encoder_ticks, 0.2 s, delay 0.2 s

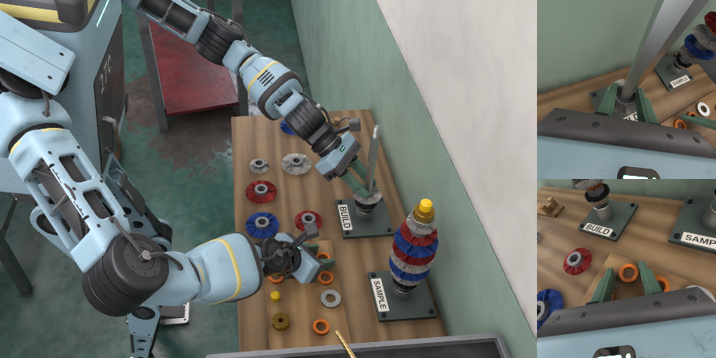R joints 60 49 -93 85 14 -7 -126, 518 -222 25, 61 49 -62, 63 -78 0, 42. L joints 65 0 -77 54 23 -34 -139, 627 -91 107, 67 -41 -62, -52 -86 1, 32. Torso joints 508. Base. Camera 412 -938 971, -1 71 -70, 100 -1 -2
2734,2604,986,3020,2203,1968,610,42,2790,2043,1177,2661,2313,1657,469,32,508,0,0,2048

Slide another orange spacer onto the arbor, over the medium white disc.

2735,2604,985,3019,2203,1969,611,0,2790,2044,1177,2661,2312,1658,469,45,508,0,0,2048
